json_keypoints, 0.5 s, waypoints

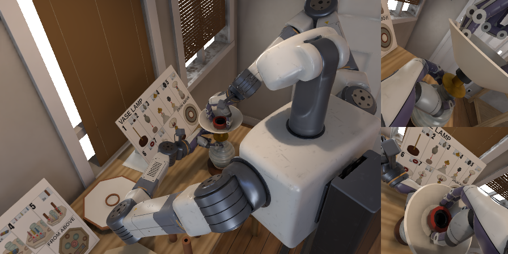R 452 -96 262, 0 -1 -100, 99 16 0, 63, tips 15 8 124, 24 85 126, 6 85 125, -10 41 64, -22 39 57. L 453 -93 157, -60 -73 -31, -77 63 0, 36, tips 15 -20 124, 24 -69 126, 6 -72 125, -10 -43 56, -22 -42 51. Base. Camera -247 485 1066, 62 -40 -67, -61 -79 -9
{"right": {"points": [452.4, -94.4, 381.6, 411.3, -102.6, 261.8, 492.7, -89.2, 261.4], "thumb": [14.7, 7.9, 124.4], "index": [23.7, 85.3, 125.5], "middle": [6.4, 85.5, 125.4], "ring": [-10.1, 41.0, 64.2], "little": [-21.8, 39.3, 57.5]}, "left": {"points": [525.0, -5.3, 194.7, 431.2, -75.8, 157.4, 474.2, -111.1, 157.5], "thumb": [14.8, -20.2, 124.3], "index": [24.3, -69.2, 125.5], "middle": [6.3, -72.5, 125.3], "ring": [-9.7, -43.3, 55.9], "little": [-22.1, -41.9, 50.5]}, "base": [0.0, 0.0, 0.000]}

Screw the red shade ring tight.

{"right": {"points": [450.7, -95.6, 383.9, 427.4, -129.9, 264.0, 473.7, -61.7, 263.8], "thumb": [14.7, 8.4, 124.4], "index": [23.7, 85.8, 125.5], "ring": [-10.1, 40.7, 64.9], "little": [-20.8, 39.3, 59.5]}, "left": {"points": [525.0, -5.4, 194.7, 436.9, -80.7, 157.5, 468.4, -106.5, 157.5], "thumb": [20.6, -45.4, 117.9], "index": [22.4, -57.2, 122.4], "middle": [5.4, -58.8, 120.6], "ring": [-9.8, -43.5, 55.9], "little": [-21.5, -41.0, 51.0]}}
